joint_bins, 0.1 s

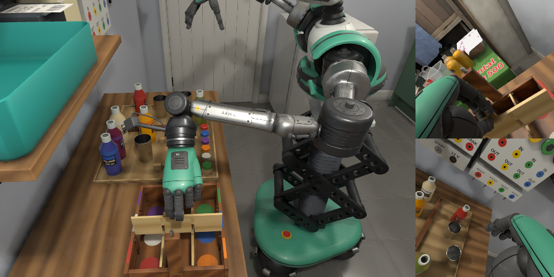R joints 126 25 -76 100 -99 100 -107, 484 -4 371, 0 0 -100, 100 0 0, 96, tips 15 -12 123, 21 106 124, 4 106 125, -13 107 122, -28 104 102. L joints 93 85 -79 91 47 -104 102, 435 634 157, -2 12 -99, 22 -97 -12, 0, tips 14 -41 123, 24 -54 125, 6 -54 124, -10 -43 56, -22 -42 51. Torso joints 193. Base. Camera 299 1026 641, 14 -80 -58, -99 -17 0

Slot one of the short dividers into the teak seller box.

128 128 128 128 128 128 128 255 128 128 128 128 128 128 128 128 128 128 128 128 128 128 128 126 128 127 130 125 128 133 0 128 128 128 128 128 128 128 128 128 128 128 128 128 128 128 128 128 128 128
